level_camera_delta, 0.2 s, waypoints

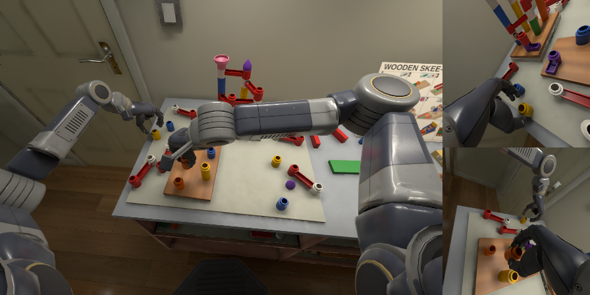R -103 436 298, 0 100 0, -74 0 67, 23, tips 16 29 124, 24 68 125, 6 68 125, -10 43 56, -22 42 51. L -272 511 508, 0 100 0, -67 0 -74, 42, tips 15 -19 124, 23 -75 125, 6 -75 125, -10 -40 66, -21 -39 59. Base. Camera 1404, 0 78 62, 100 0 0

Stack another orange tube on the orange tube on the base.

R470511483500500501485t501517495i499492498m501491497r500500500l500500500 L499499501500500500501t500500500i500500500m500500500r500500500l500500499
